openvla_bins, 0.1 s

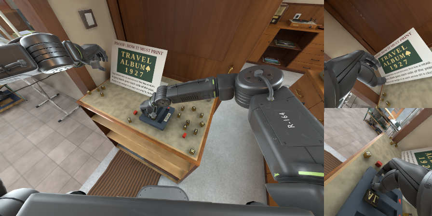R -84 38 606, 0 65 76, -88 -36 31, 9, tips 13 25 104, 13 54 105, 5 37 53, -9 35 47, -18 35 42. L -238 -181 444, 3 21 98, -4 98 -21, 31, tips 13 -18 104, 18 -61 105, 3 -61 105, -10 -62 102, -23 -64 92. Base. Camera 538, 0 -65 -76

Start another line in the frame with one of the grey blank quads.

128 128 128 128 128 128 23 128 125 129 128 131 129 128 128 128 128 128 128 128 128 128 128 128 128 128 128 128 98 128 128 128 128 128 128 128 128 128 128 128 128 128 128 128 128 128 128
